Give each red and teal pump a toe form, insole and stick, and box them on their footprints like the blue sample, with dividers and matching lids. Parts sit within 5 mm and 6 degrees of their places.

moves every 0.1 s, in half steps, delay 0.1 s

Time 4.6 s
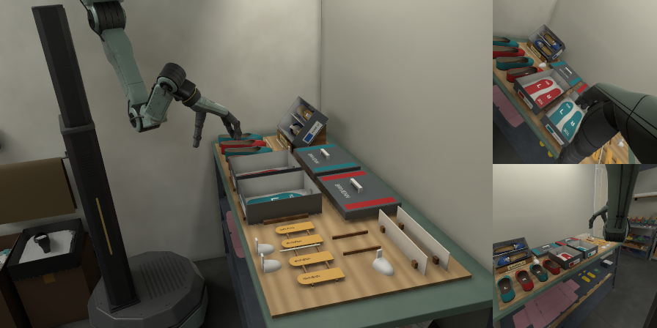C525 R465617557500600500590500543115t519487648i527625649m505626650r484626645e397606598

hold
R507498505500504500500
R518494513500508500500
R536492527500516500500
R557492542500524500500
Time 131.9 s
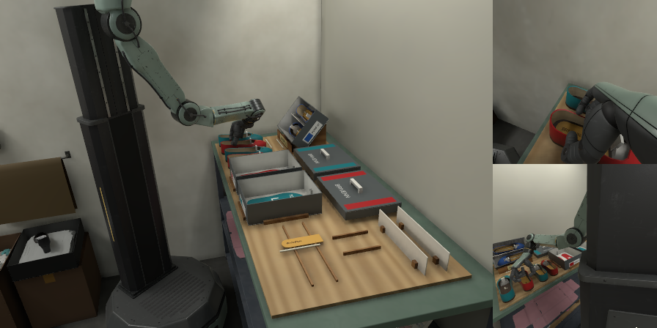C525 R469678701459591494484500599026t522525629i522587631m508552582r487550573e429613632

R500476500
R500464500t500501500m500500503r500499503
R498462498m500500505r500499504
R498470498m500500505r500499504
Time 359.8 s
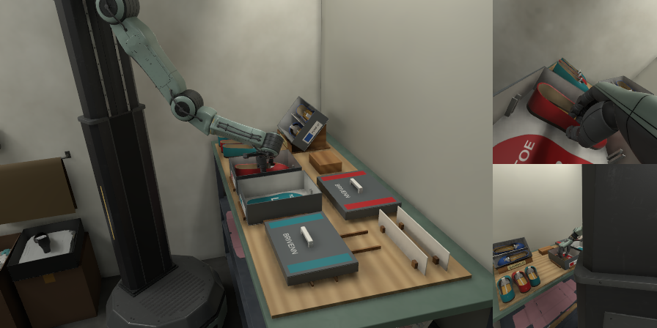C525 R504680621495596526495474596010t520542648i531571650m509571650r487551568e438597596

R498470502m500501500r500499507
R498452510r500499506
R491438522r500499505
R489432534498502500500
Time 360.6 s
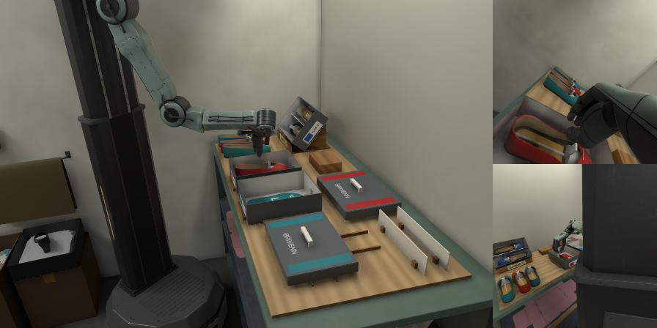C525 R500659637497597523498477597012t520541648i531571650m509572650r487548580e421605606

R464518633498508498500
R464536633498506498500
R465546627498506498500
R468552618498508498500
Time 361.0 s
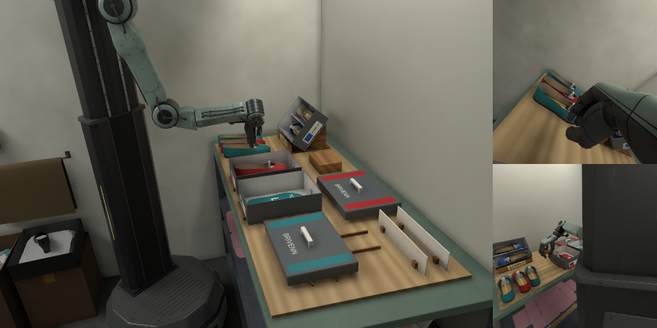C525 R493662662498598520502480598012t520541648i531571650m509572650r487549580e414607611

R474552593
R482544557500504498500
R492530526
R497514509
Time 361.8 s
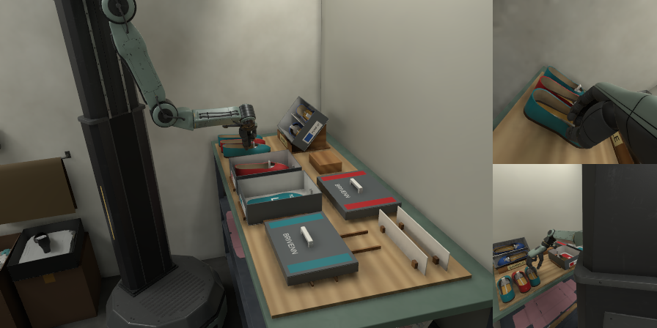C525 R488674683500598518506482598012t520541648i531571650m509572650r487549580e411608616

R500528500502500500500
R502522500
R500512498
hold
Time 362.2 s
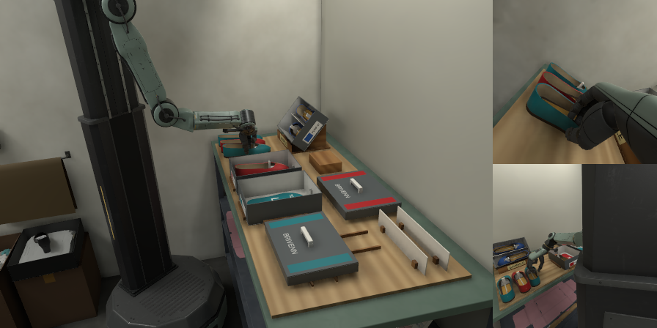C525 R488680683500598519506481598015t520539648i531573650m509573650r487549580e412607616

R498500500
hold
Rt500501500i500499500m499498500
Rt500504500i500496500m499495500
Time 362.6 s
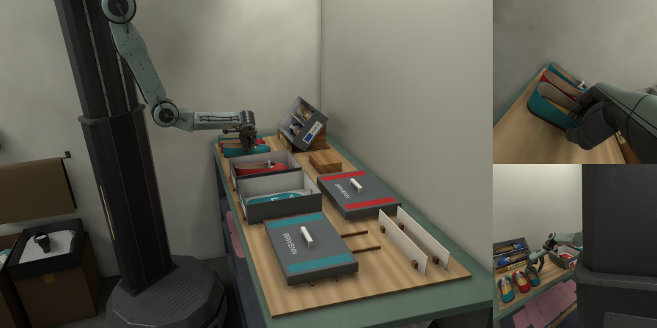C525 R488680683500598519506481598015t520539648i531573650m509573650r487549580e412607616

Rm500495500
R500500500t500504500i500496500m500495500
Rt500504500i500496500m500495500
Ri500496500m500495500
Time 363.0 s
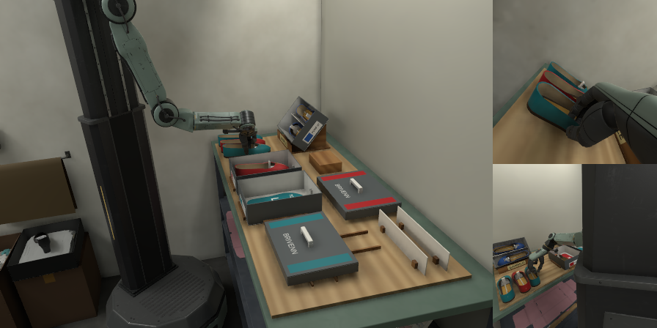C525 R488680683500598519506481598005t520544648i531568650m508567650r487549580e412607616

Rt500504500i500495500m500500499
Rt500499500i499495500m500501499
Rt500504498i499499499m500496498r500500499
Rt501509497i498497498m500493498r500500496
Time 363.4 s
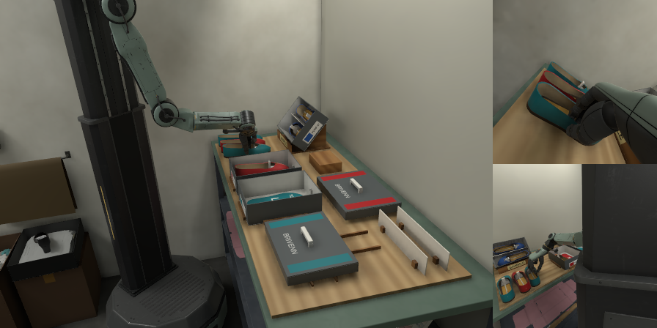C525 R488680683500598519506481598002t520545649i531565650m508566649r487549580e412607616

Rt501513496i499496498m499493498
Ri499495498r500500496
Rr500500497
Rm500493497r500500497
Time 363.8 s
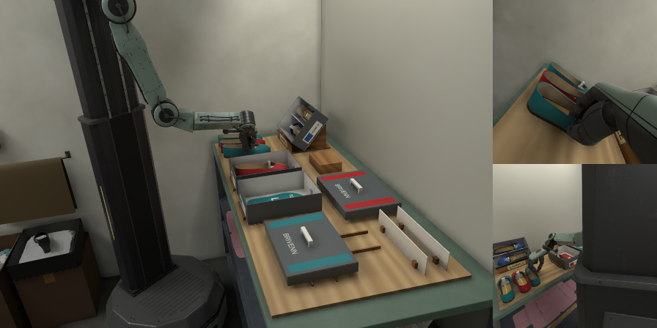C525 R488680683500598519506481598000t520547648i531565650m508564650r487549575e412607616

Rr500500497
R500496500r500501497
R500482498504500501500
R500468498508500501500r500501497
R500460498510500500500
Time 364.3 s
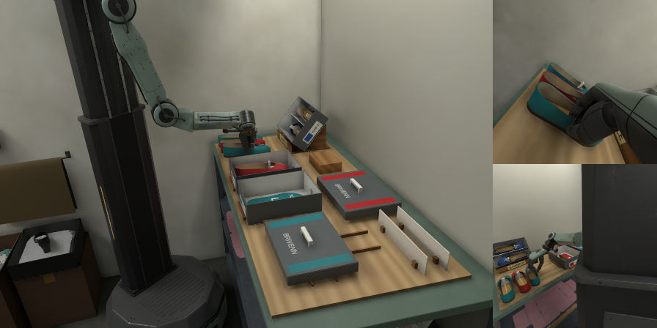C525 R488679683500598520506480598000t520546648i531565650m509564650r487549571e412608616

R500462498510500500500
R500476498508500501500r500502498
hold
hold
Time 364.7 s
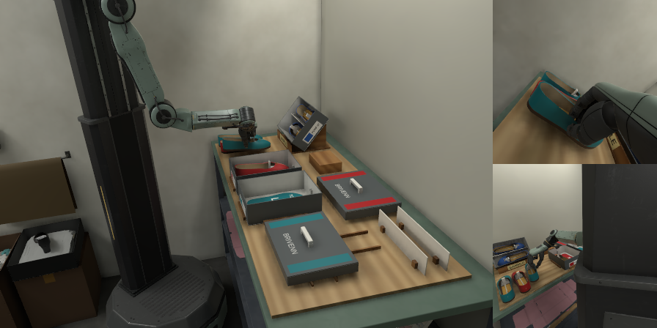C525 R488672682500596526506474596000t520546648i531565650m509564650r487551568e410608615

hold
R498490500501500496500
R498482498503500493500
R497478496501502496500
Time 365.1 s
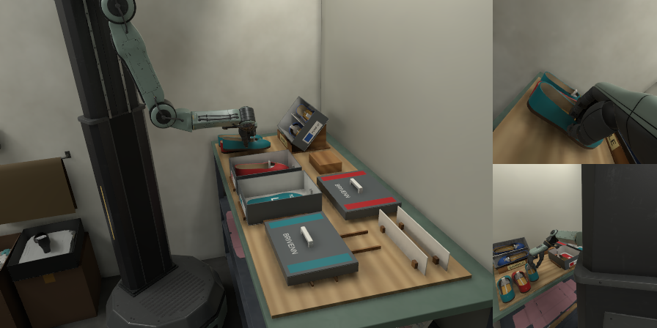C525 R488671683501596527506473596000t520546648i531565650m509564650r487552567e409608615

R501474494502504498500
R502466488500508500500
R505458477500514500500
R508460462500526500500
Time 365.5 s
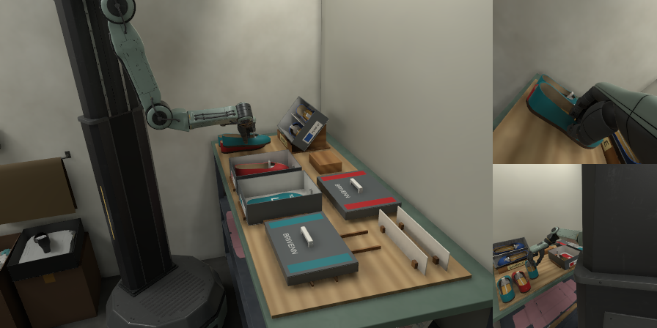C525 R488665681503596527509472596000t520546648i531565650m509564650r487552567e406609613

R511466450500536500500
R511472442500540500500
R513476437502542500500
R513480437500544500500
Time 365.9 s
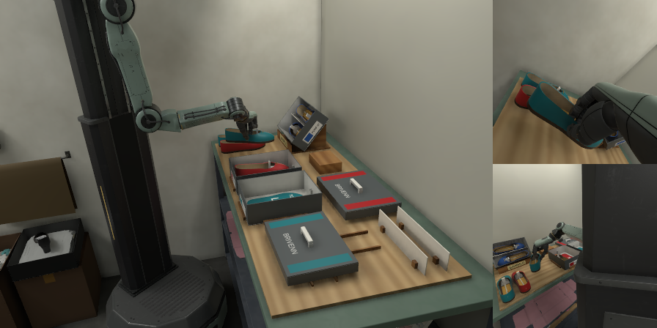C525 R491657669511596525535472589000t520546648i531565650m509564650r487552567e392610609

R515482437500546498500
R514486435500546498500
R512488435500544500500t500510497m499492496
R515492437498546500500
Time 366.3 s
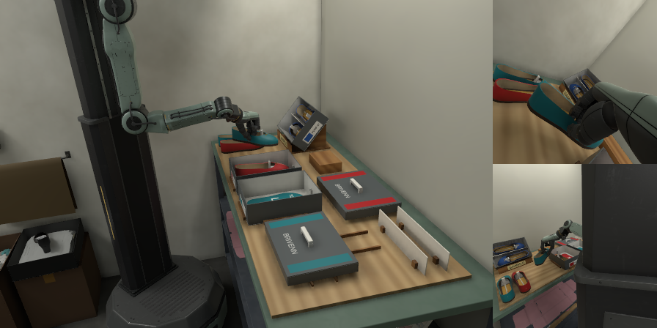C525 R494654656518596522560472575000t520546648i531565650m509564650r487552567e383610608

R515498437498546498500
R514500435500546498500
R514500435500546500500
R515500437498546500500
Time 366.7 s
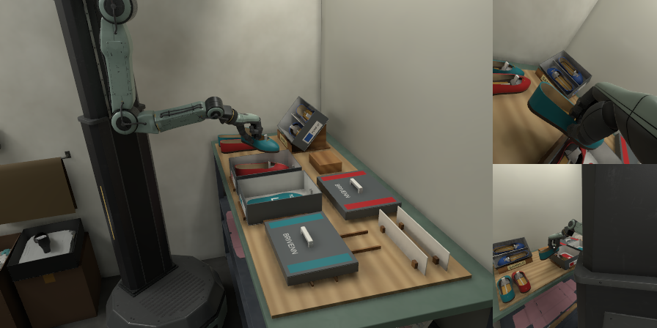C525 R497653640525596514584472546000t520546648i531565650m509564650r487552567e374609608

R517500437498546498500
R516500435498546498500
R516500435498546498500
R517500437498546500500
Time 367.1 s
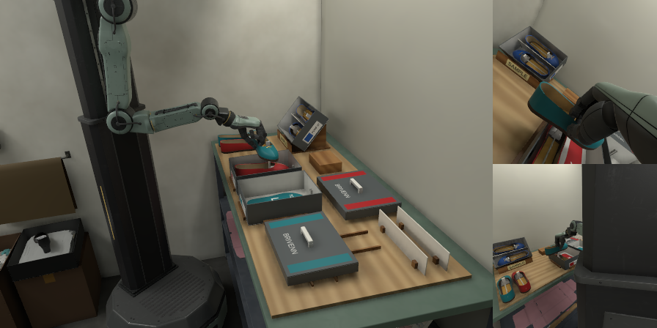C525 R500653627527596506594472519000t520546648i531565650m509564650r487552567e371609607

R517500437498546500500
R519498436496546499500
R519500436496546499500
R517500437498546500500
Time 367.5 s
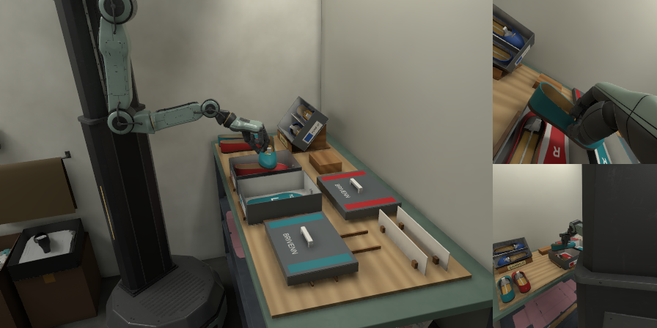C525 R504653611527596495594472482000t520546648i531565650m509563650r487552567e374609607

R517500437498546500500
R519498436498546500500
R518500434498546500500
R518500434496546501500
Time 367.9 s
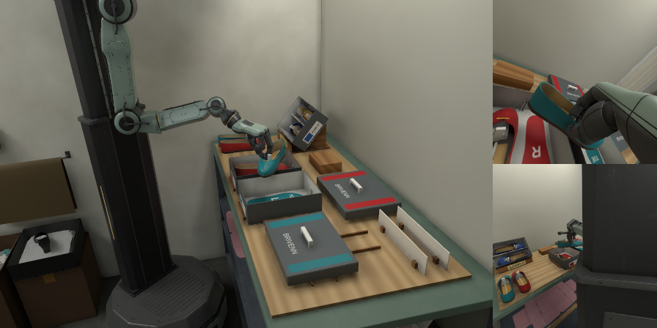C525 R507653599524596487585473454000t520546648i531565650m509564650r487552567e380610608

R519500436496546501500
R519500436498548500500
R519500436498548502500i499496499
R519500436498546502500
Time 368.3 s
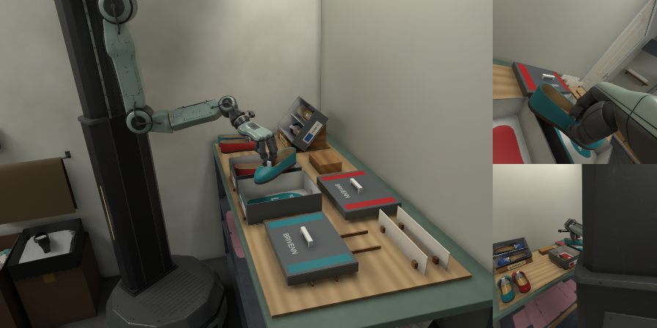C525 R510653584518596480564472428000t520546648i531565650m509563650r487552567e391610609

R521500436498546500500
R520500434498546500500
R519504436498544502500
R516510445498538502500
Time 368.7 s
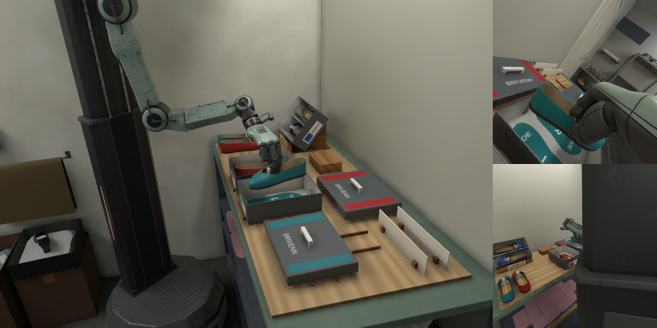C525 R515653568509596474532473409000t520546648i530566650m509563650r487552567e412608609

R513514455498532502500
R507514469498522500500
R505510481498512500500
R501506494500506500500
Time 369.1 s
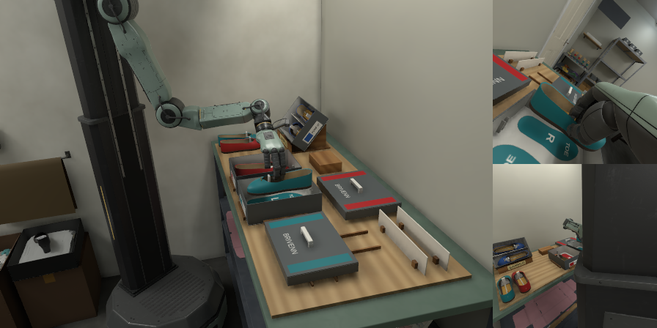C525 R517656559503596473513473405000t520546648i530566650m509563650r487552567e420605607

hold
R500498500498500500500
hold
hold
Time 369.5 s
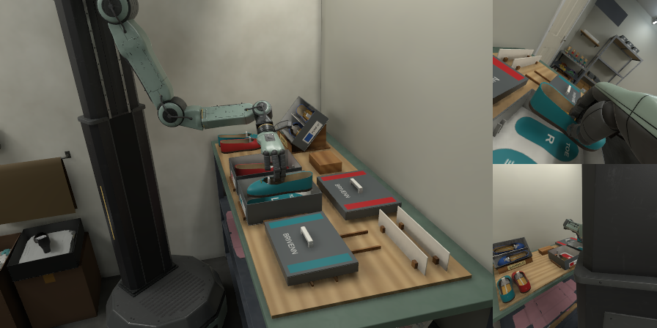C525 R517657558502596472511472405000t520546648i530566650m509563650r487552567e422605607

R500504502498494498500
R503510504497490496500
R500522502497492496500
R500534500498494498500
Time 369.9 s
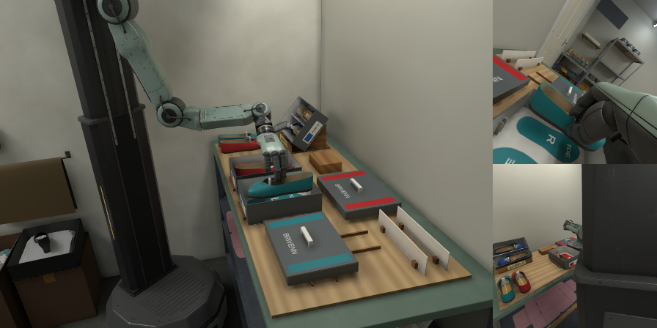C525 R517659559505596471515471405000t520546648i530566650m509563650r487552567e420605607

R500544500
R500546500
R500546500
R500546500
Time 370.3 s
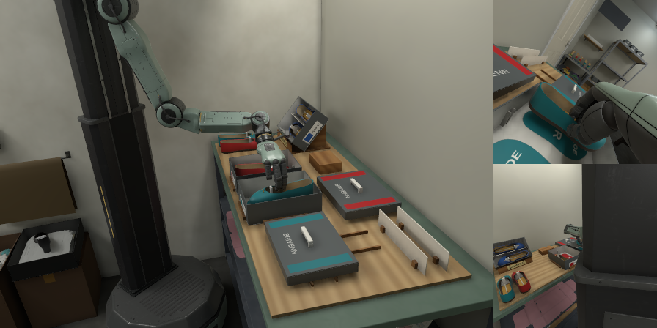C525 R518668558506595471517470406000t520546648i530566650m509563650r487552567e421605607

R500540500
R500534500
R500524500
R498516500
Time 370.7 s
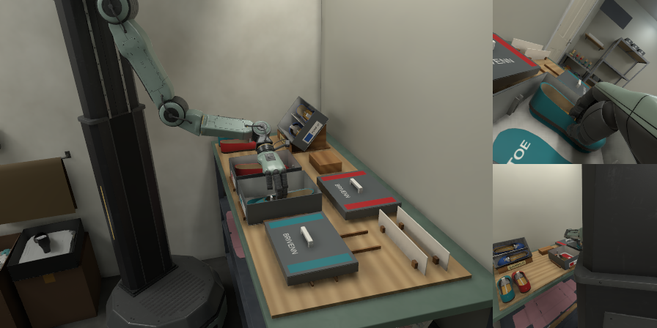C525 R518678558506595471517470406000t520546648i530566650m509563650r487552567e424604607

hold
R498500500
R500498500
hold
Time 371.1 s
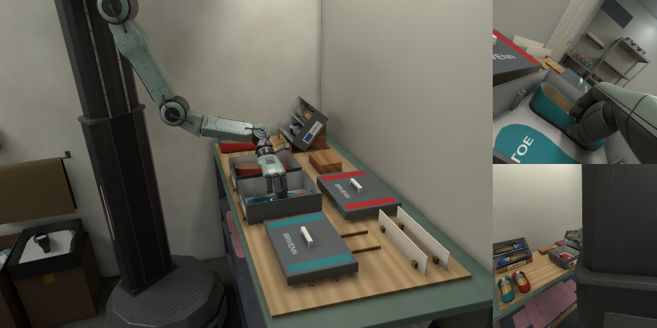C525 R517679558506595471517470406000t520546648i530566650m509563650r487552567e424604607

R500500500t499508498i500496499m499494497
Rt500503499i500499499m500498499
Rt500499500i500501500m500501500
hold
Rt500499500i500501500m500501500
hold
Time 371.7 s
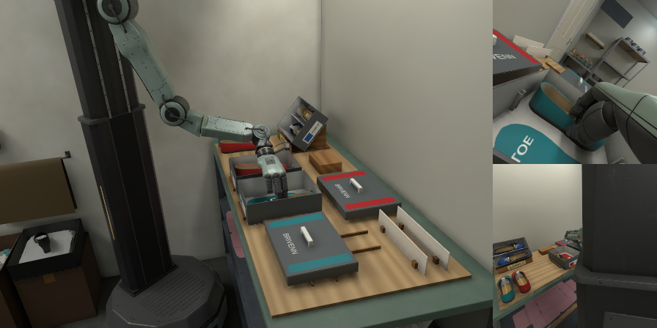C525 R517679558506595471516470406004t520544649i531568650m509565650r487552567e424604607

Rt500497500i499503500m500503500
Rt500495500i500504500m500506500r500498504
Rm500506500r500497507
Rt500498500r500497508
R500496500t500501500r500499507
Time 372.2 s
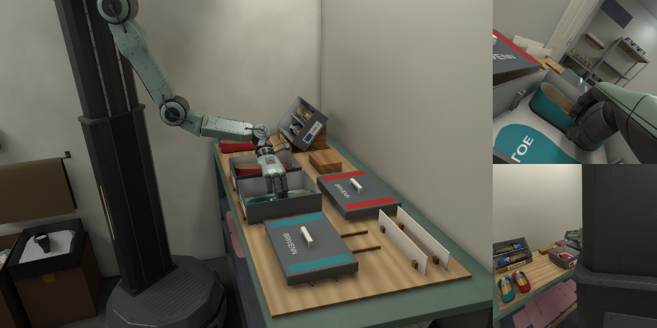C525 R517679558506595471517470406013t520539649i531572650m509571650r487549574e424604607

R500482502r500500505
R499466504500498500500r500500503
R495448517500490500500r500500502
R491438532500480500500
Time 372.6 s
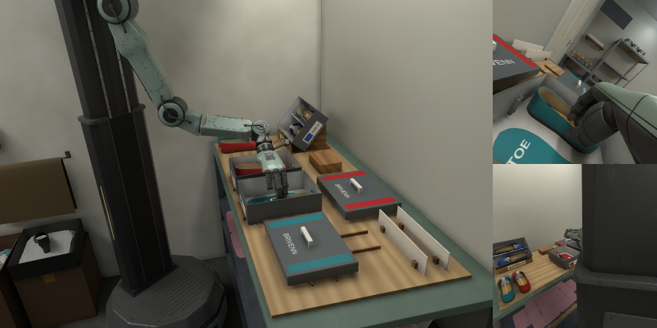C525 R517672560507595471519470407012t520541649i531572650m509572650r487548579e419606608

R486442551502468500500
R480450566502458500500
R477456576502452500500
R478462582502448500500
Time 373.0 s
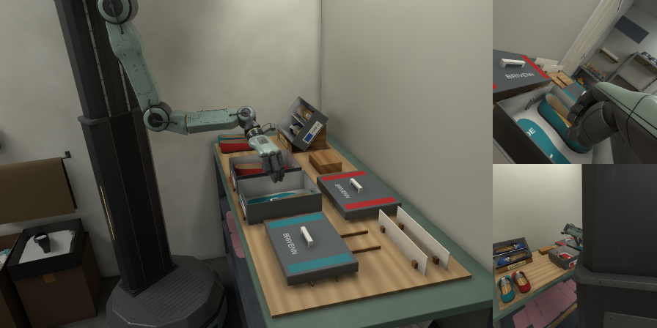C525 R514661574515596475546471416012t520541649i531572650m509572650r487548580e402610609

R479474586502444502500
R477486588502442502500
R477496590502442502500
R477500590502442502500
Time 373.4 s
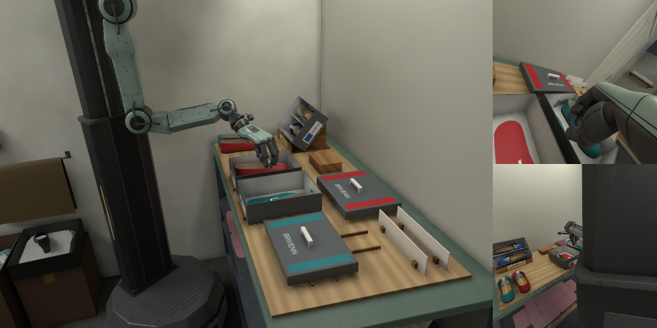C525 R510657591521596483573473438012t520541649i531572650m509572650r487548580e388610609

R477502590504442501500
R477502590504442501500
R479502590502442502500
R479502590502442502500
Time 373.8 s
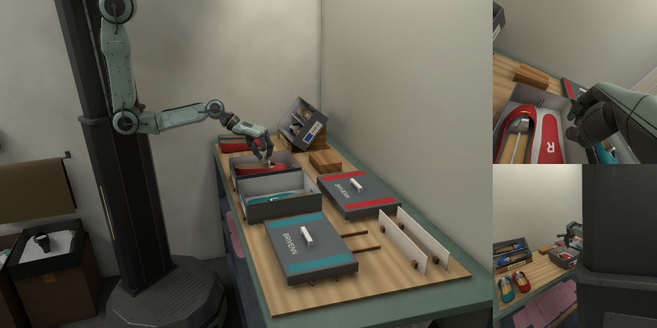C525 R504657613525597494594475479012t520541649i531572650m509572650r487548580e375609607

R477502590504442501500
R479502590504442501500
R479504590502442502500
R480504592503442504500
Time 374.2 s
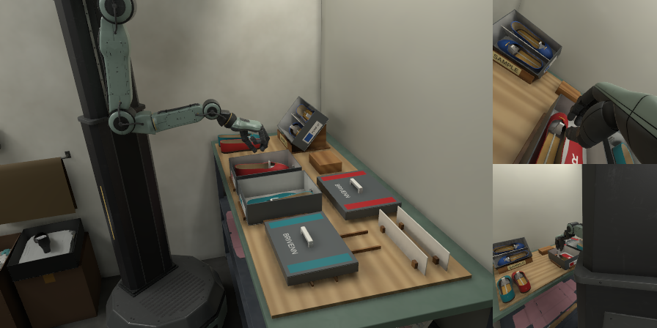C525 R500657631524597504596476516012t520541649i531572650m509572650r487548580e373609607

R480508592503442504500
R482512592500444502500
R482516592500444502500
R482518592501442504500
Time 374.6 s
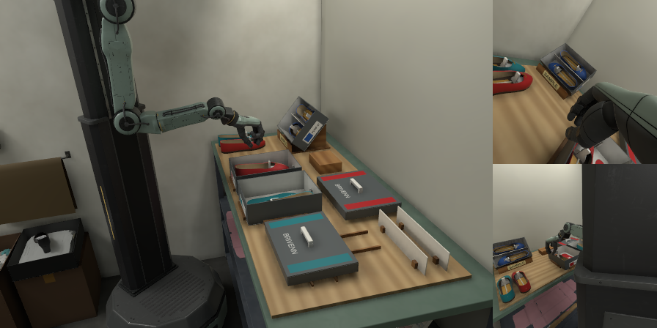C525 R495659654518598513578478558012t520541649i531572650m509572650r487548580e380610607

R481520590501442504500
R481520590501442504500
R482518592501442504500
R482518592501444504500
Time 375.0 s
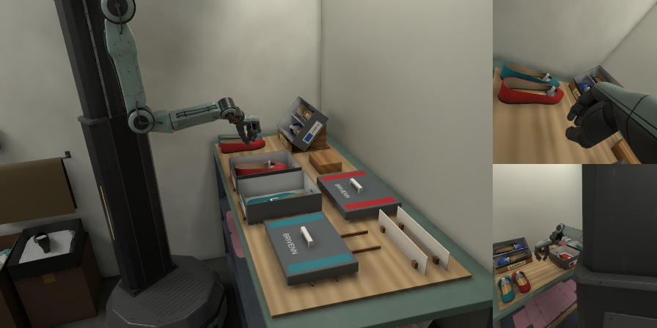C525 R491663671510598517551480584012t520541649i531572650m509572650r487548580e389610609

R482520592500444502500
R482520592500444502500
R483524586500448502500
R485532575498454502500
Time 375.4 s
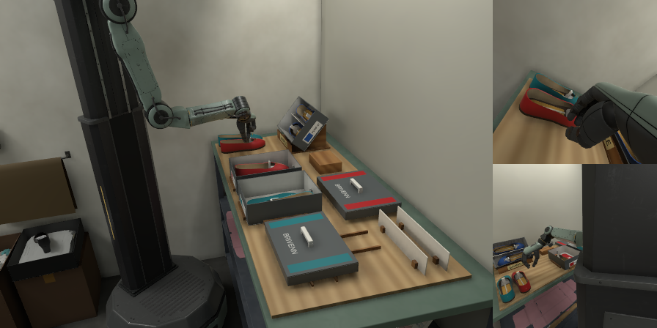C525 R486668693501598518509482598012t520541649i531572650m509572650r487548580e410608618

R488534554498466502500
R493530531500480502500
R496520513
R499508504502498500500
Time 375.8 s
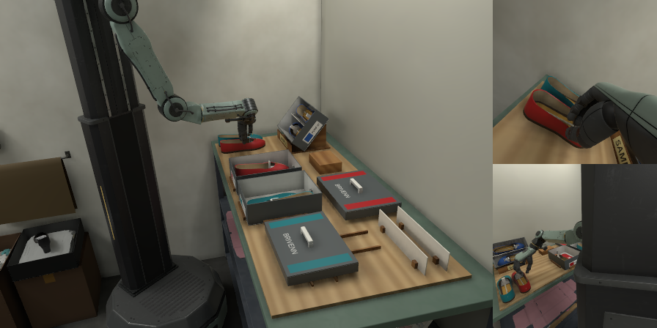C525 R484674701497598517492483598012t520541649i531572650m509572650r487548580e419605624

hold
hold
R500512500t500499500
R500524498500500502500t500498500i500501500m500501500
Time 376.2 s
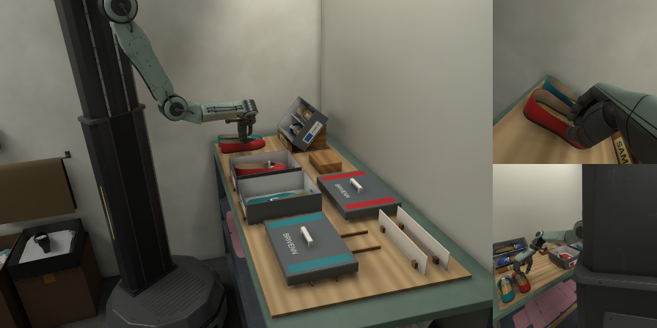C525 R484675701497598518491482598012t520541649i531572650m509572650r487548580e419605624

R500526498
R500522500
R500512500
hold
